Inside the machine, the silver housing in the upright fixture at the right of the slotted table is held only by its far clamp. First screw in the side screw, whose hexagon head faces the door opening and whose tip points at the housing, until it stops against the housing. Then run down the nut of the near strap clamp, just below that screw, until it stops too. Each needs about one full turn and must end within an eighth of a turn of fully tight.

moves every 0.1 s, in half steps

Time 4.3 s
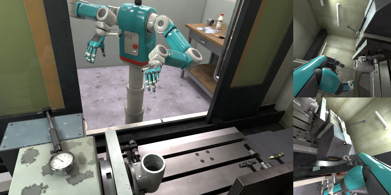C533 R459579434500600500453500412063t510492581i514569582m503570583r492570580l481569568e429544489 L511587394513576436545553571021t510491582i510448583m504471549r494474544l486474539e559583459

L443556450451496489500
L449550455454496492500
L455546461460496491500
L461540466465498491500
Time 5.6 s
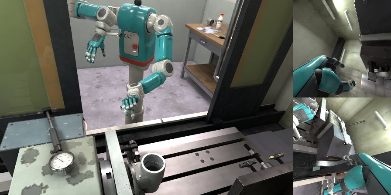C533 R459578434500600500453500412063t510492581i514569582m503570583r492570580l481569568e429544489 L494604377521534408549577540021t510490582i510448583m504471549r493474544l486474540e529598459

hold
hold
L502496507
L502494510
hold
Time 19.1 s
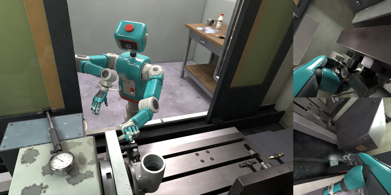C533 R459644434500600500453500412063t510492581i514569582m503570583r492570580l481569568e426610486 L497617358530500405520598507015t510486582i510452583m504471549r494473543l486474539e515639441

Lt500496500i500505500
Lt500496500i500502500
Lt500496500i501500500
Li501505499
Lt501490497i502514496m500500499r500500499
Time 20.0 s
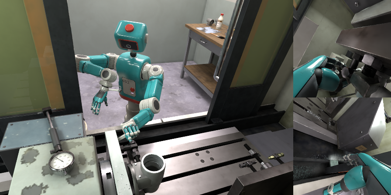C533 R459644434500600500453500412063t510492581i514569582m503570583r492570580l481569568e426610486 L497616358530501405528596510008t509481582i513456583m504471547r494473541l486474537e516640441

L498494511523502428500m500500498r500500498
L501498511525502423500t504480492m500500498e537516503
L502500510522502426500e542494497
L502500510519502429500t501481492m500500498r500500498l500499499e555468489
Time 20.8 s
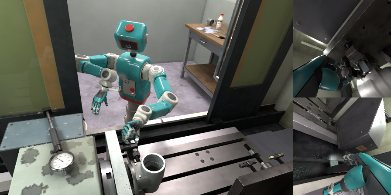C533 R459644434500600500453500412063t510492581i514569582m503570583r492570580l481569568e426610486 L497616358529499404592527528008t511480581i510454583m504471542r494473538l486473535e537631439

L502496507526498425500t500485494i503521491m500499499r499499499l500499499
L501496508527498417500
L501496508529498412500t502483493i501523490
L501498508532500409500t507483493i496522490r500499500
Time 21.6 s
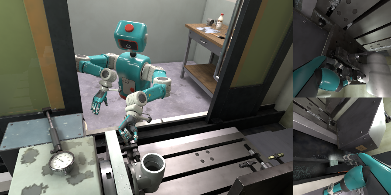C533 R458644434500600500453500412063t510492581i514569582m503570583r492570580l481569568e426610486 L497616358530500404571433522008t512481582i510456583m504470541r493472537l486472534e528610439

hold
L501498508498500499500t502483494i503519493
Lt501492498i501509498
L501500508497500513500t500501500i499500500
L502500507491500532500t500503500i499498500
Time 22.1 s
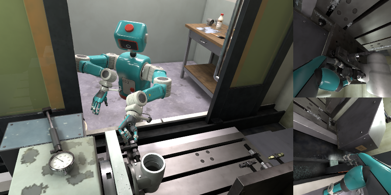C533 R459644434500600500453500412063t510492581i514569582m503570583r492570580l481569568e426609486 L497616358529500404573435522010t511482582i511454583m504470541r493472537l486472534e528610439

L502498507479498561500t500504500i499496500
L502498507470498586500t500507500i499494499m500501502r500500501l500500501
L502500507470500596500t499506500i498495499m500500504r500500503l500501503
L502502504470502593500i499498499m500500504r500501503l500501502
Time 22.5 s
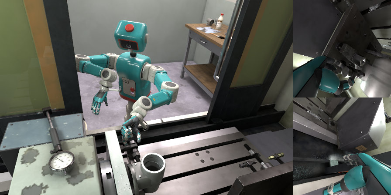C533 R459644434500600500453500412063t510492581i514569582m503570583r492570580l481569568e426610486 L498616359530500405594486530019t511488582i510448583m504471543r493472538l486473535e537618439

L500502503470502586500i500501500m500500504r500502504l500501503
L499502504473500580500m500500503r500501503
L498500506475500577500m500501503r500501503
L500498506475500574500l500500501
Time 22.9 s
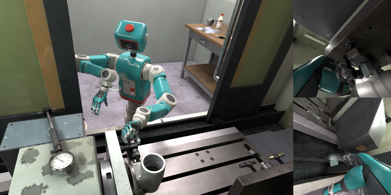C533 R459644434500600500453500412063t510492581i514569582m503570583r492570580l481569568e426610486 L497616359529500404585546526020t510490582i510449583m504471548r493473542l485474538e534635439

L500498506475498574500r500500501l501501502
L499498507475498577500e432530507
L501494508473498585500
L503488508468500589500
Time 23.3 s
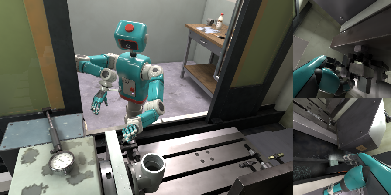C533 R458644434500600500453500412063t510492581i514569582m503570583r492570580l481569568e426610486 L497617358530502405546587516019t510490582i510449583m504472549r493473544l486475540e521643441

L502490507476500561500
L501492508488502526500
hold
L502498510500500500500
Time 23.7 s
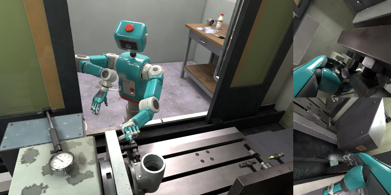C533 R458644434500600500453500412063t510492581i514569582m503570583r492570580l481569568e426610486 L497616358529500404520598506019t510490582i510449583m504472549r493473544l486475540e516639441

hold
hold
L501496508t499491500i500505500
hold
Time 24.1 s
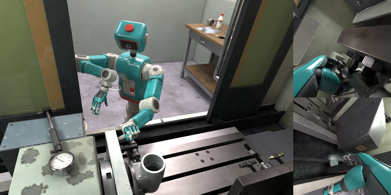C533 R459644434500600500453500412063t510492581i514569582m503570583r492570580l481569568e426610486 L497616358530500404520598507017t510488582i510450583m504472549r493473544l486475540e516640441

Lt500496500i500505500
Lt500497500i500505500
Lt500499500i500502500
Lt501490497i501510497m500500499r500500499l500500499
Lt502482494i503517494m500500498r500500498l500500498
Lt502480492i503520492
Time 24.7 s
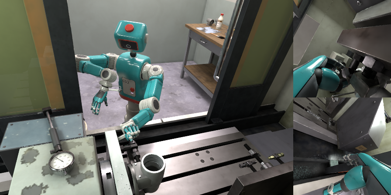C533 R459644434500600500453500412063t510492581i514569582m503570583r492570580l481569568e426610486 L497616358530500405520598507008t510482582i510455583m504472548r494473543l486475539e516640441

L501496508504500483500t502480492i503520492m500500498r500500498l501500498
L498494509518500449500t502480492m500500498r500500498
L496496510526500425500t505480492i498520491m500500498l501500498
L499498510524500420500m500500498r500500498
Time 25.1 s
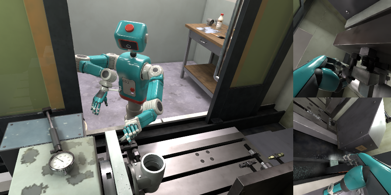C533 R459644434500600500453500412063t510492581i514569582m503570583r492570580l481569568e426610486 L497616358530501405548586516007t509481582i513456583m504472545r494474540l487474536e521643441

L501500508522502426500
L502500507521502431500
L503500505522500429500t504480492m500500498r500500498l500500499
L505500507523498428500
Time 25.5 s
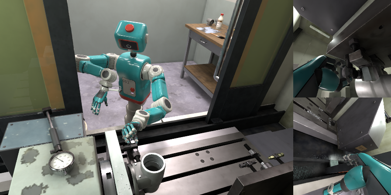C533 R459644434500600500453500412063t510492581i514569582m503570583r492570580l481569568e426610486 L497616358529500404584549525007t510481582i512455583m504471544r494474539l487474535e532638440

L505498507525498426500
L503498505526498422500
L502496507528498416500t505481492m500499499r500499500l500499500
L501496508531498410500
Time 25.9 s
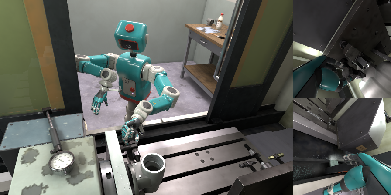C533 R459644434500600500453500412063t510492581i514569582m503570583r492570580l481569568e426610486 L497616358529499404596501529007t510480582i512455583m504471542r494474538l486474535e537621439

L501498508530498404500
L502500507531498400500
L502500507530498407500
L502500510520500443500
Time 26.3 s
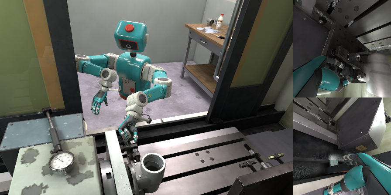C533 R459644434500600500453500412063t510492581i514569582m503570583r492570580l481569568e426610486 L497616358529499404573436523008t512481582i512455583m504470541r494473538l486474535e526610439

hold
hold
L505500510501496498500
hold
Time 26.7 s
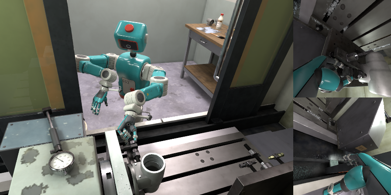C533 R459644434500600500453500412063t510492581i514569582m503570583r492570580l481569568e426610486 L497616358528500404562424518008t513481582i512456583m504470541r494473538l486474535e524609439

hold
L501500508500500500500
Lt501479492r499499499l500499499
hold
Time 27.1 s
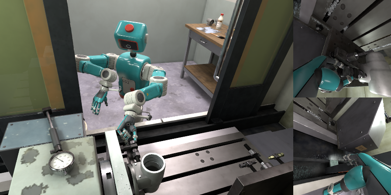C533 R459644434500600500453500412063t510492581i514569582m503570583r492570580l481569568e426610486 L496616358528500404562424518008t514482582i512456583m504470541r494473538l486473535e523609439

hold
L502500510
L501500508500500500500
Lt499478491i501519492
hold
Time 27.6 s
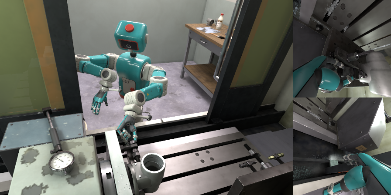C533 R459644434500600500453500412063t510492581i514569582m503570583r492570580l481569568e426610486 L496616358527500404562424518009t514482582i512457583m504470541r493472537l486473534e523609439

L501500508
Lt499485495i499514495
L505500510501496498500t500496499i499503499
L508502509500494497500t500501500i500498500
L506500511t500504500i501497500
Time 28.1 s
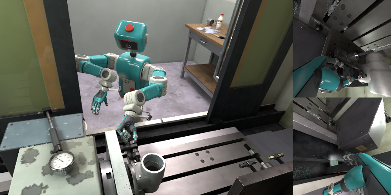C533 R459644434500600500453500412063t510492581i514569582m503570583r492570580l481569568e426610486 L497616358528500404562424518010t513483582i513455583m504470541r493472537l486473534e523609439

Lt500508500i501494500m500500501r500500501l500500501
Lt498507500i499493500m500501504r500500502l500500502
Li497494500m500501505r500501502l500501502
Lt498501500i497499500m500501505r500501504l500501503
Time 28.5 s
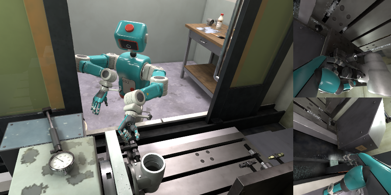C533 R459644434500600500453500412063t510492581i514569582m503570583r492570580l481569568e426610486 L497616358530500404561423519020t512490582i513448583m504471544r493472539l486473535e524609439

Lt498500500
L499500510m500500502r500500503l500500502
L501500514499500507500i499501500
L500498524493502526500
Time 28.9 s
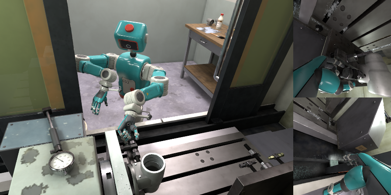C533 R459644434500600500453500412063t510492581i514569582m503570583r492570580l481569568e426610486 L497616359530500405562424519021t510491582i510448583m504472548r493473542l485474538e525609439

L499498531486504546500r500500501
L504500535482506566500
L508502533480508581500
L509502529480512586500
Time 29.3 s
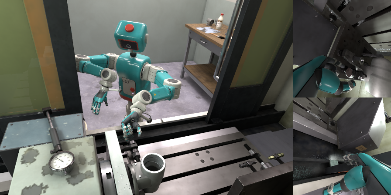C533 R459644434500600500453500412063t510492581i514569582m503570583r492570580l481569568e426610486 L498616365526502403589460523020t510491582i510449583m504472548r493473543l485473538e541614440

L509502524480512586500
L510502519482512588500
L511502515483512589500
L512500513485514588500
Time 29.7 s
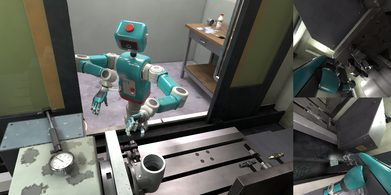C533 R459644434500600500453500412063t510492581i514569582m503570583r492570580l481569568e426610486 L500617368515503401596523516020t510491582i510449583m504472548r493473543l485473538e549628443

L511500512488514587500
L515502510489514589500
L518504507492514588500
L523506504495514588500
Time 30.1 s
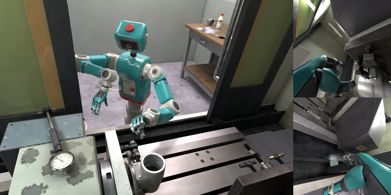C533 R459644434500600500453500412063t510492581i514569582m503570583r492570580l481569568e426610486 L502617369503501400565576503020t510491582i510449583m504472548r493473543l485473538e540650446

L523506504498514588500
L520508504500514588500
L517506504502516589500
L514504502505518589500
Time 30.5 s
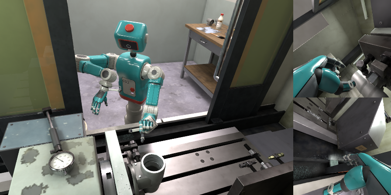C533 R459644434500600500453500412063t510492581i514569582m503570583r492570580l481569568e426610486 L505619369491500400507600499020t510491582i510449583m504472548r493473543l485473538e516659452

L514504502506520587500
L514504499509520587500
L514504499510522586500
L513504498514524584500
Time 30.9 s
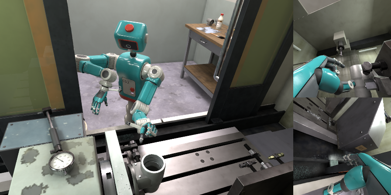C533 R459644434500600500453500412063t510492581i514569582m503570583r492570580l481569568e426610486 L508620368476496403447585510020t510491582i510449583m504472548r493473543l485473538e504656453

L512506495517524584500
L511504494521526582500
L508504494523528581500
L508506494525528580500e487474491
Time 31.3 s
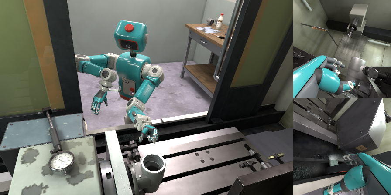C533 R458644434500600500453500412063t510492581i514569582m503570583r492570580l481569568e426610486 L509622367463493407416545530020t510491582i510449583m504472548r493473543l485473538e498651453

L508506491527530579500e502480486
L508508488531530577500e520486477
L503506487533532574500e534488474
L499508486536534571500e543486469
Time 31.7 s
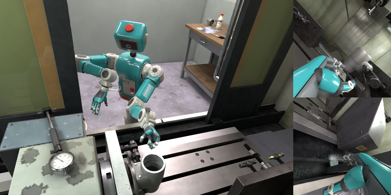C533 R458644434500600500453500412063t510492581i514569582m503570583r492570580l481569568e426610486 L510623364449487415416487552020t510491582i510449583m504472548r493473543l485473538e501648450

L495506485536534566500e550482467
L490506484534532559500e552478468
L483506483532528549500e546472471
L476504482525522538500e532466475
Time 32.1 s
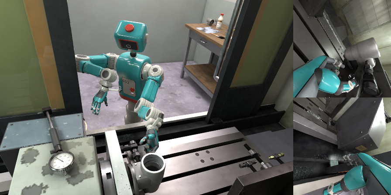C533 R459644434500600500453500412063t510492581i514569582m503570583r492570580l481569568e426610486 L507625359437481425450436559020t510491582i510449583m504472548r493473543l485473538e511645444

L471504485519518527500
L471500491511512515500
L476498497505506507500
L486498501
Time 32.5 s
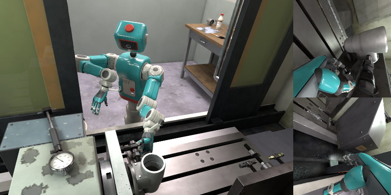C533 R459644434500600500453500412063t510492581i514569582m503570583r492570580l481569568e426610486 L502626356433479429465425556020t510491582i510449583m504472548r493473543l485473538e512639441

hold
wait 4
L499498504
hold
L500498503
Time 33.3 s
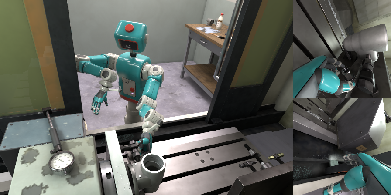C533 R459644434500600500453500412063t510492581i514569582m503570583r492570580l481569568e426610486 L501626356433479429465425556020t510491582i510449583m504472548r493473543l485473538e512639441

hold
hold
Lt500498500i500503500l501501501
Lt500489500i500506500
Lt500490500i500506500
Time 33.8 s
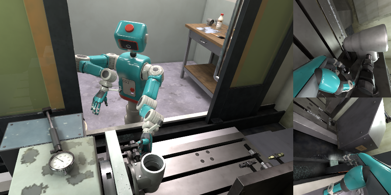C533 R459644434500600500453500412063t510492581i514569582m503570583r492570580l481569568e426610486 L501626356433479429465425556016t510488582i510451583m504472548r493473543l486474539e512639441

Lt500495500i500507500
Lt500497499i500505499
Lt501490497i502511497r500500499l500500499
Lt502482493i503518493m500500498r500500498l500500498
Lt502479491i503520491
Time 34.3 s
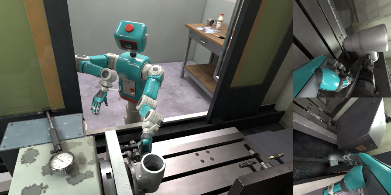C533 R459644434500600500453500412063t510492581i514569582m503570583r492570580l481569568e426610486 L501626356433479429465425556006t510481582i510457583m504472547r493473542l486474538e512639441

Lt502479492i504521491m500500498r500500498l501500498
L502498504480510480500m500500498r500500498
L504500501453524454500m500500498l501500498
L506500500437530432500t501482493i504519492m500500498r500500498
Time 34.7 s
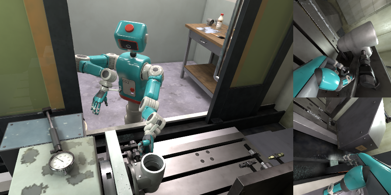C533 R459644434500600500453500412063t510492581i514569582m503570583r492570580l481569568e426610486 L501626355421481442458447574006t512481582i510457583m504472545r493473540l487474536e515640441

L504496501432524422500t499485494i503517494m500500498l500500499
L503494503433514418500t498486495i503514495m500500498r500500498
L500494506435506417500t497487496i502512496l500499499
L499492507435496417500t497487496m500499499
